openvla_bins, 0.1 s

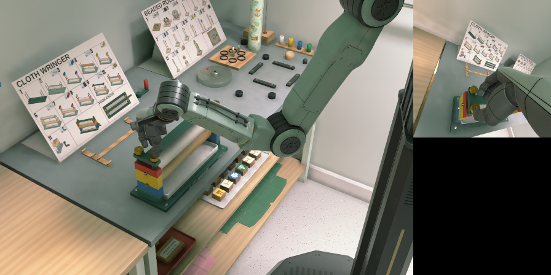R -152 26 1420, 0 79 62, -45 -55 71, 33, tips 19 30 149, 31 82 150, 8 83 150, -14 49 80. Base. Camera 1119, 0 -79 -62

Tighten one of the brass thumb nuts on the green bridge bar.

126 127 129 128 117 119 75 128 128 128 128 128 128 128 128 128 128 128 128 128 128 128
